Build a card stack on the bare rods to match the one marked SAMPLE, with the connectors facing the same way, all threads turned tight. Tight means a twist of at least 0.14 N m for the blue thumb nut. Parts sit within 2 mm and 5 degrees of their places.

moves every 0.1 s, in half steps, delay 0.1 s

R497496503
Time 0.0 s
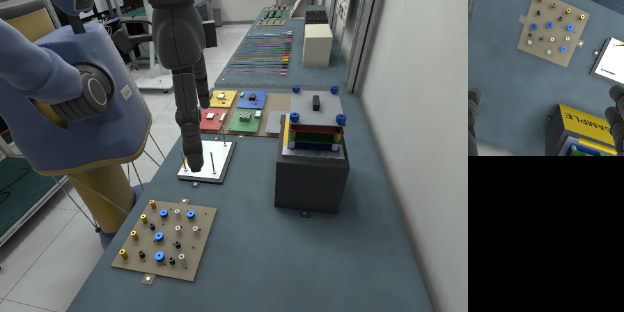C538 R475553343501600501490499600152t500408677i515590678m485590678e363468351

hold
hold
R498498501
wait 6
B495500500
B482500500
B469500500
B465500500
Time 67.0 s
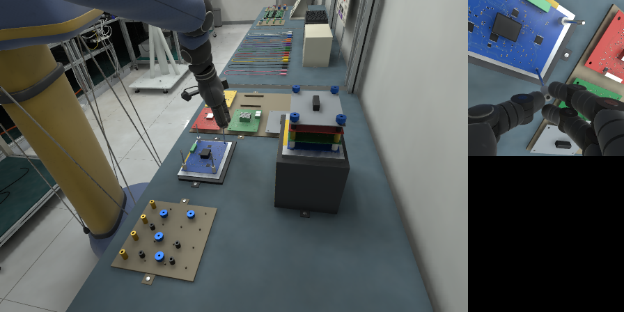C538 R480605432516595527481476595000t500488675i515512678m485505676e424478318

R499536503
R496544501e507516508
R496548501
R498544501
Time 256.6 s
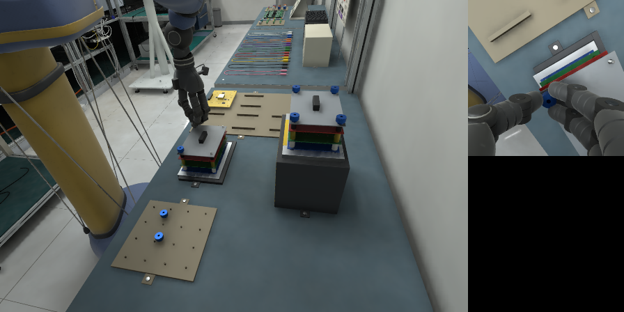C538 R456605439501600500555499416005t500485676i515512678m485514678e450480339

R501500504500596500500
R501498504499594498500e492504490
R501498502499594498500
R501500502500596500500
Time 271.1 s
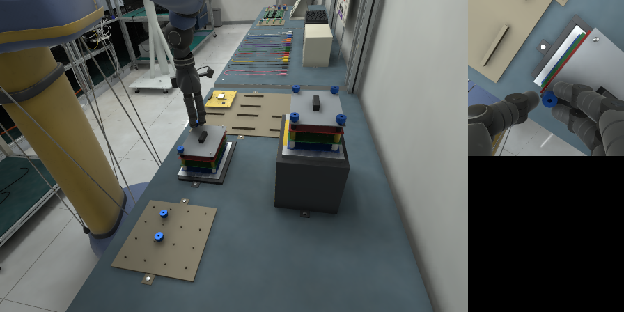C538 R456606439501600500552500415015t500480677i515518678m485518678e449481339

R496498499500406500500
R498498501499408498500t500505500i500494500m500495500
R496500501499436498500t500505500i500494500m500501500e497496497
R497498503500474500500t500502499i500498499m500499499
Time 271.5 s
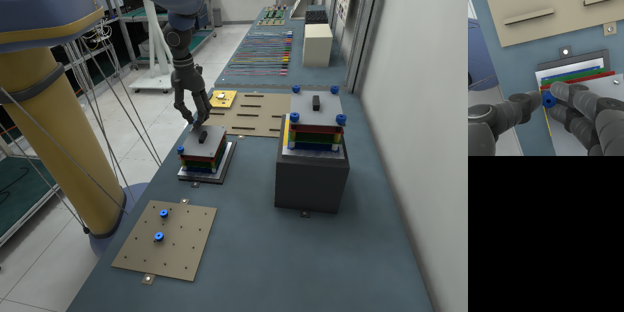C538 R455606438501600500592499461007t500484677i515514679m485514678e450480339

R499498503t500505498i500496498m500496499
Rt500507496i500494496m500493497
R499498503500504500500t500505498i500496498m500495499
R499498503500534500500m500496499
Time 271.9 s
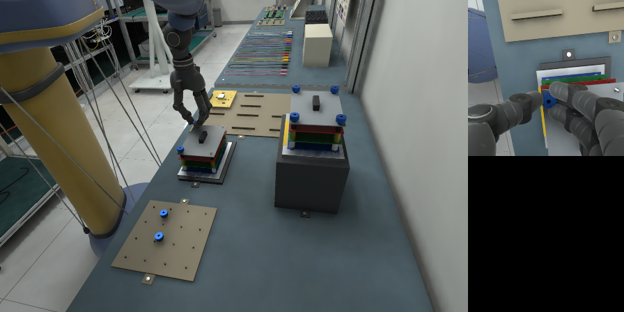C538 R455606438501600500593499462006t500485676i515513678m485514678e450479339

R499498504500570500500i500497499m500497499
R499498504500588500500m500496499e496504499
R499498504500594500500t500506497i500496498m500495498
R501498504500594500500t500507497i500495498m500494498
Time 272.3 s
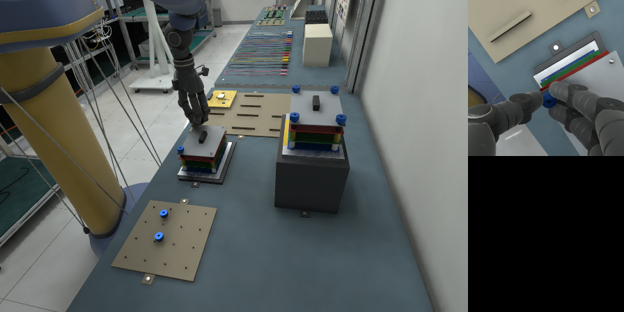C538 R456606439501600500554500416006t500485676i515513678m485514678e450481339

R501498502500594500500
R501498502500596500500e492504494
R501498502500596500500
R501498502499594498500
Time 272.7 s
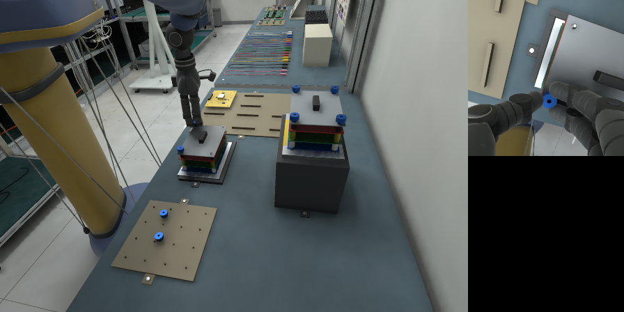C538 R456606439500600500485500401006t500485676i515513678m485514678e449482339

R501498502499594498500
R500498500500594500500e492502494
R498498501500596500500
R498498501500594500500
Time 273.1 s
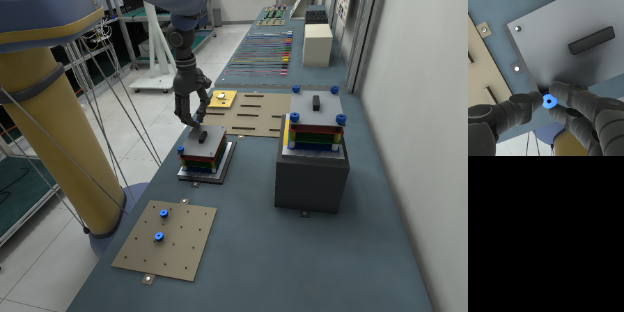C538 R457606438501600500424501435006t500485676i515513678m485514678e448483338

R498498501500594500500
R498498501500596500500e489506491
R498498501500596500500
R498496501500594500500
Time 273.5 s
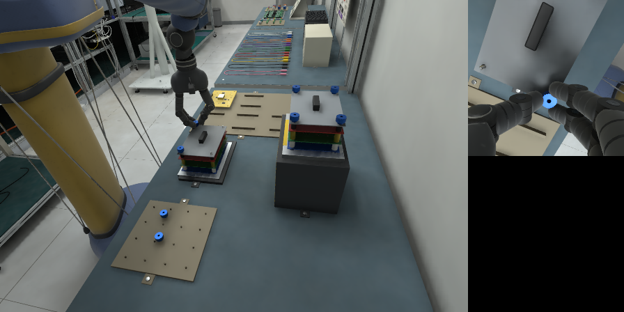C538 R457606438500600501400500501006t500485676i515513678m485514678e446485337

R496496501500594500500e489504491
R496498501500594500500
R496498501500594500500
R496496501500594500500e489506493
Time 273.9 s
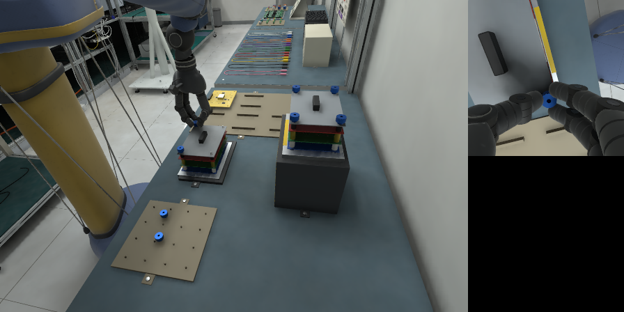C538 R457606437501600501425500566006t500485676i515513678m485514678e445487336

R496496501500596500500
R496498501500596500500e492502494
R495498504500594500500
R495496504500594500500
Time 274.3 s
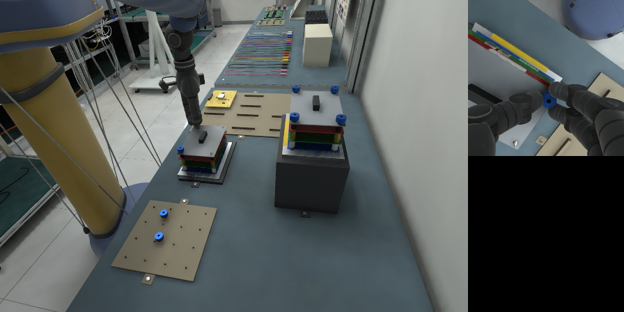C538 R456606437501600501488499599006t500485676i515513678m485514678e444488335

R495496504500594500500
R495498504500594500500e496502499
R497498503500596500500
R497496505500596500500
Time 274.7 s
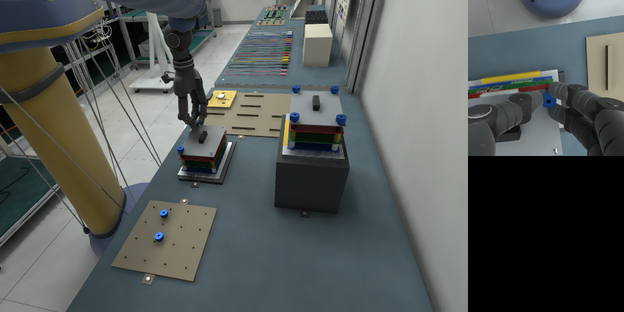C538 R456606437501600500555499583006t500485676i515513678m485513678e444489335

R496496506500596500500t500506498i500497499m500496498
R497498505500594500500t500503499i500499499m500498499e495504497
R497498505500594500500t500499500i500501500m500501500
R497496505500580500500t500498500i500502500m500502500
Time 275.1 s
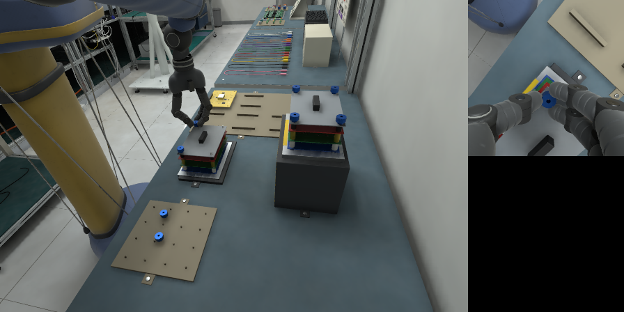C538 R455606438501600500597499525007t500484677i515513677m485514678e444491336

R497498503500542500500t500497500i500503500m500503500
R497498503499512498500i500503500
Rm500502500
hold
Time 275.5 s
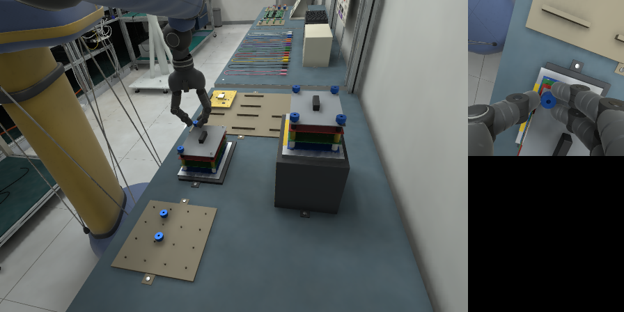C538 R455606438501600500600499506013t500481677i515516678m485517678e444491336

R498496501500484500500
R497496499500448500500i500501500e494492494
R499496498500418500500i500502500
R500496500500406500500
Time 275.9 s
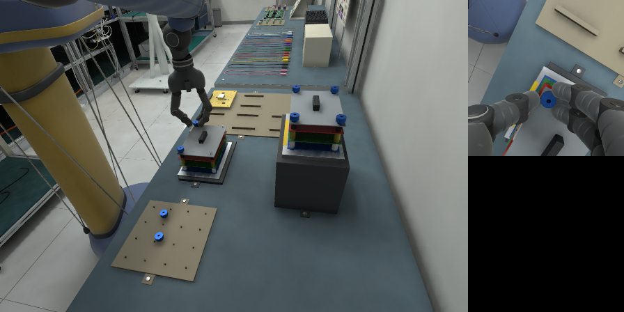C538 R455606438501600500592499540014t500481677i515517678m485518678e443490335

R498496501498406501500t500499500e498492494
R498496501498406501500
R500496500500406500500e496488495
R502496499500406500500
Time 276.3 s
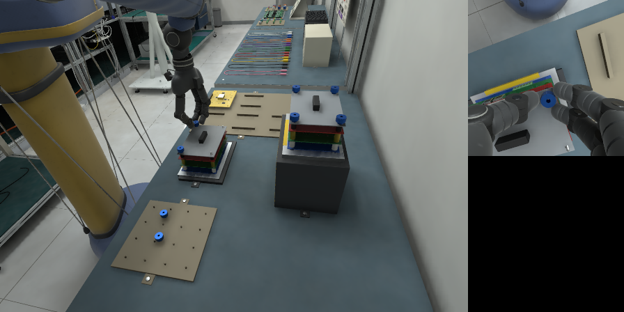C538 R456606437501600500543499590015t500480677i515518678m485518678e444489335

R503496501500406500500
R499498503500406500500e497494497
R499498503500406500500
R501498502500406500500
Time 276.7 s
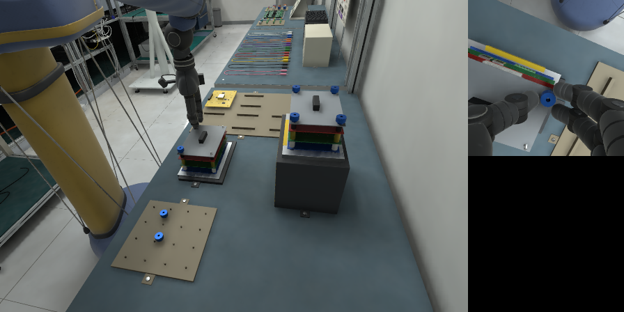C538 R456605437501600501473499596015t500480677i515518678m485518678e444487335

R501496504499406498500e499492498
R501496504499406498500
R501496504500404500500
R499498504498404501500e504492501
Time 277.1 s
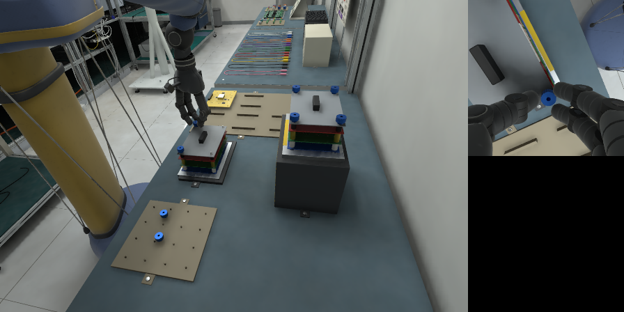C538 R457605438501600501416500554015t500480677i515518678m485518678e445486336

R499498504499406498500
R497498505500408500500
R497496505500406500500e503490501
R497496505500406500500
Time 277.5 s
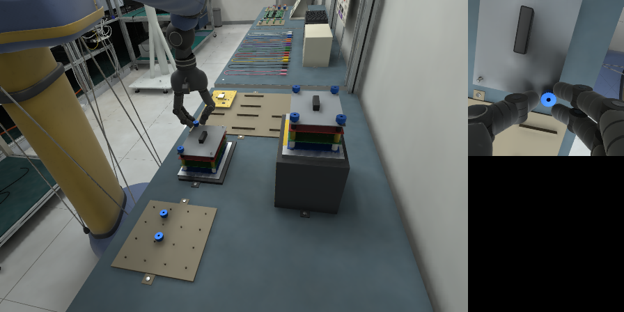C538 R457605438500600501401500485015t500480677i515518678m485518678e447484337

R497498505500406500500
R495498504500406500500
R495498504499404498500e503490501
R495498504499404498500
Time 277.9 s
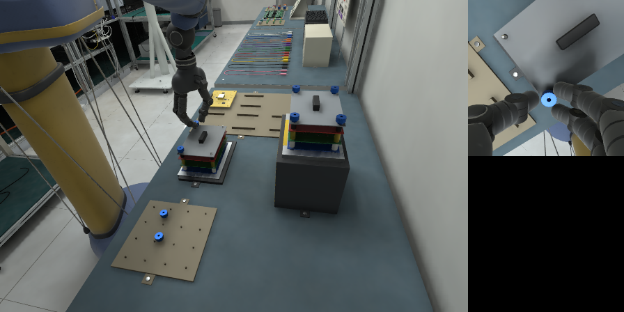C538 R457605439501600500435501424016t500480677i515518678m485518678e448483338

R497496505500406500500
R497496503500406500500
R494498502500406500500e499490496
R494498500500406500500
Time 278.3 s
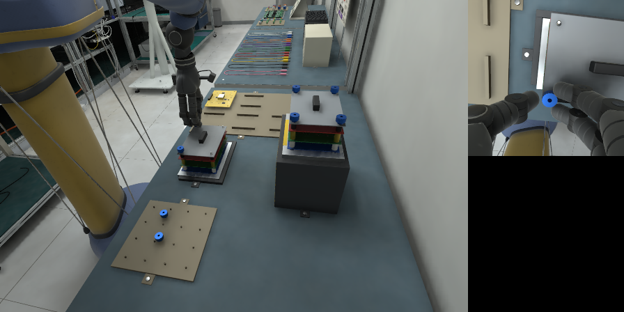C538 R456605439501600500501500400016t500480677i515518678m485518678e449482339

R496498501500406500500m500501500
R494498502500406500500
R494498500500406500500t500505500i500496500m500495500e497492497
R496500499500406500500m500495500
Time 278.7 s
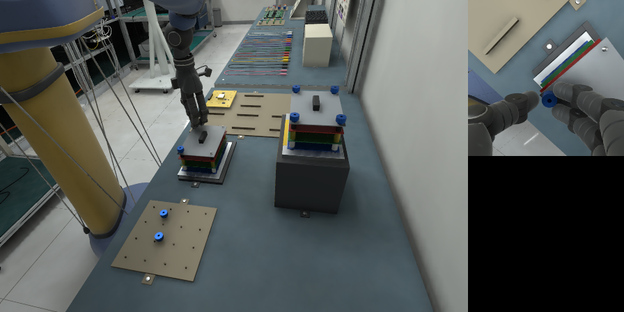C538 R455606439501600500567500425014t500481677i515518678m485518678e450481339

R498500501500408500500t500505500i500496500m500495500
R496498501500436500500t500505500i500496500m500501500
R498498501499476498500t500500499i500499500
Rt500503498i500498499m500497499
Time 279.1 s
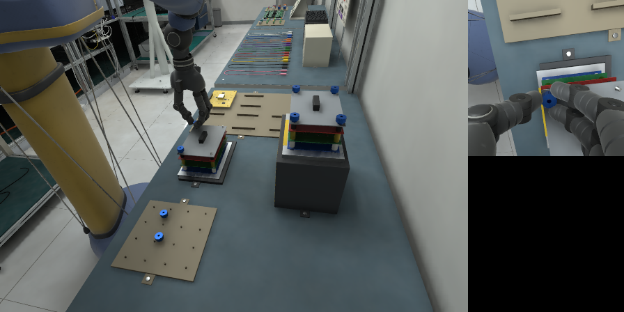C538 R455606438501600500593499463008t500484677i515515678m485516678e450480339

Rt500506497i500497498m500493498
R497498503500504500500t500505498i500498499m500496499
R497496503500532500500t500505498m500497499
R499496503500570500500t500506498i500498499m500496499e495502497
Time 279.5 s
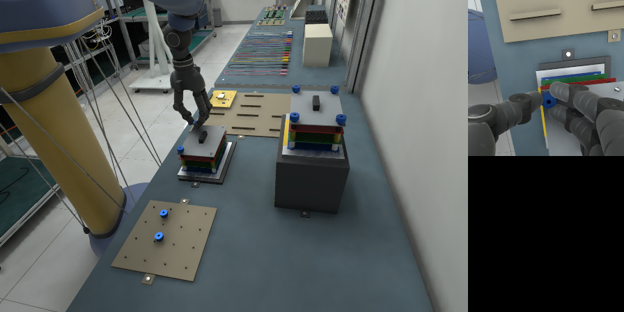C538 R455606438501600500589499454007t500485676i515514677m485515678e450481339

R499496504500590500500i500497499
R501496504500594500500t500507498m500495498
R501496504500596500500i500496499m500494498e493502492
R501496504500596500500t500507497
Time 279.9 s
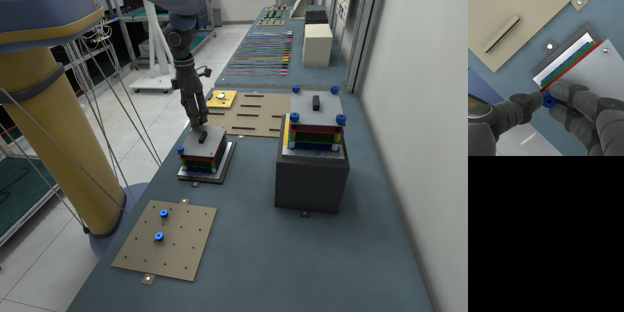C538 R456606439501600500539500408006t500485677i515514677m485514678e450482339

R501498502500596500500t500508497m500493498
R501498502500594500500i500495498
R500496500500596500500e491500490
R500496500500596500500
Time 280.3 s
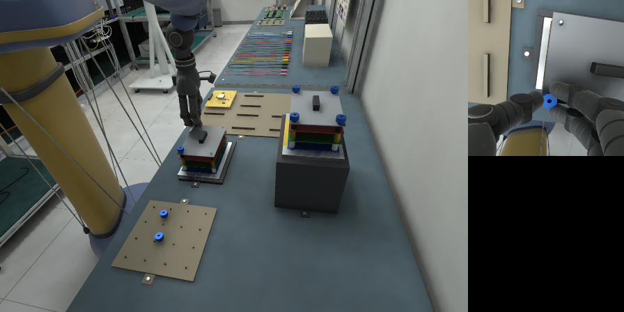C538 R456606439500600500468500405006t500485676i515514677m485514678e449483338

R500496500499594498500
R500496500499594498500
R498498501500596500500e491502492
R498498501500596500500
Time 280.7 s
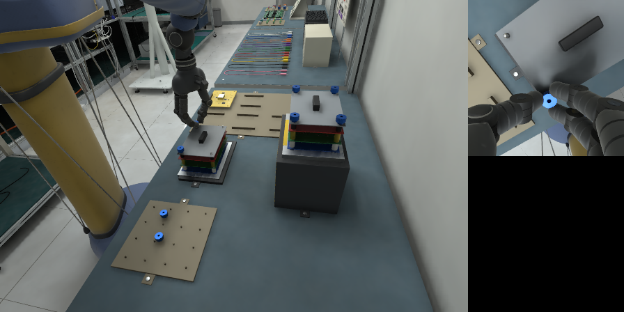C538 R457606438501600500414501450006t500485677i515513677m485514678e448484337

R498496501500594500500
R498496501500594500500
R498496501500596500500
R496496501500596500500e491502490
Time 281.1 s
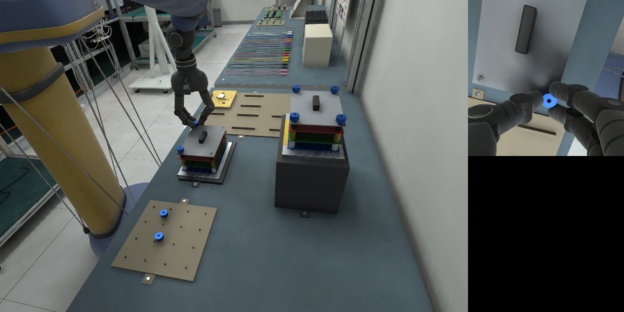C538 R457606438501600501402500519006t500485677i515513677m485514678e446486336

R496496501500596500500
R496496501500594500500
R496496501500594500500e489504491
R494496502500594500500
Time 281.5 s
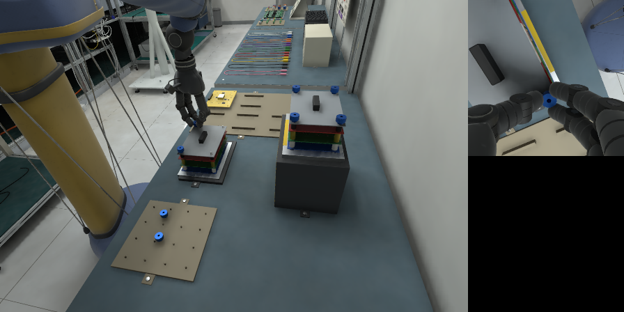C538 R457606437501600501439500579005t500485677i515513677m485514678e445487335

R494496502500594500500
R495496504500596500500e491504492
R495496504500596500500
R495496504500594500500
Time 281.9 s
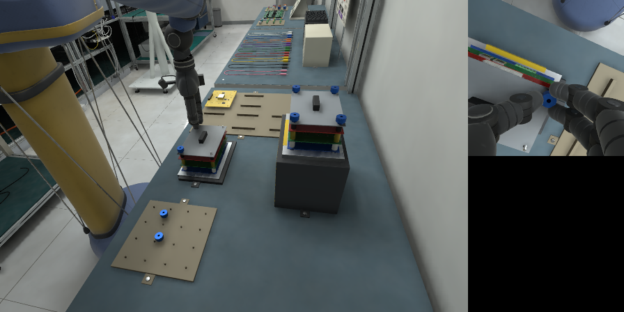C538 R456606437501600500506500600006t500485677i515513677m485513678e444488335

R495496504500594500500e492504494
R496496506500594500500
R497496505500594500500
R497496505500596500500t500507497i500497499m500495498e494504496
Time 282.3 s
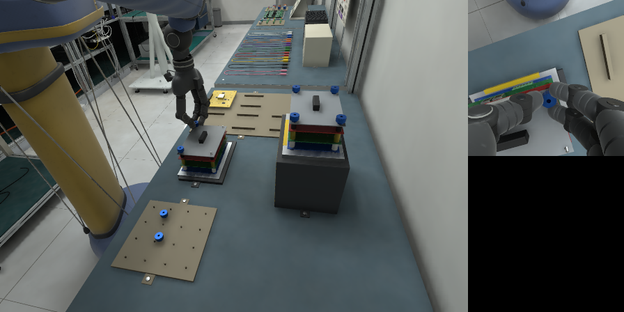C538 R455606437501600500570499572006t500485677i515513677m485514678e443490335

R497496505500596500500t500503499i500499500m500498499
R497496505499594498500t500499500i500501500m500501500
R497496505499580498500t500498500i500502500m500502500e494504496
R497496505500542500500t500497500i500503500m500503500
